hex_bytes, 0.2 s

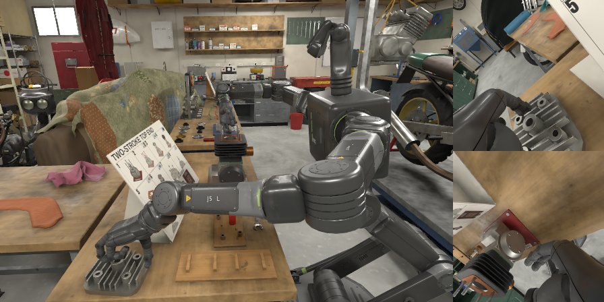R 2 275 1197, 22 0 -97, -2 100 -1, 66, tips 15 6 124, 24 87 125, 6 88 126, -10 40 66, -21 39 59. L -243 449 525, -16 99 1, 98 16 -9, 84, tips 15 3 124, 24 -96 127, 6 -97 125, -11 -40 66, -22 -39 59. Base. Camera 499, -1 33 94, 100 2 0

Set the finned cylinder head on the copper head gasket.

8058028018008008004F58008008008008008008008008008008008008008008008037FA8118008008001C880080080080080080080080080080F8017FE800800800800800800
